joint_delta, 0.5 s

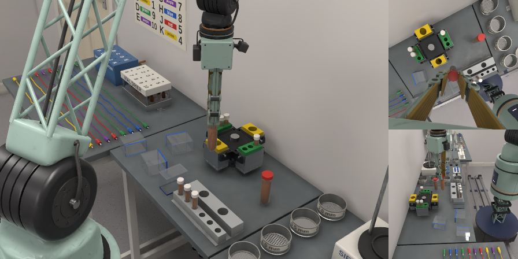R joints -25 29 121 -1 32 -120, 591 263 249, -2 -2 -100, -56 -83 2, 31. Torso joints 155. Camera -90 -620 913, 48 69 -54, 82 -57 1

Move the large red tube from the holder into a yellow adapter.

R485544427506514471490
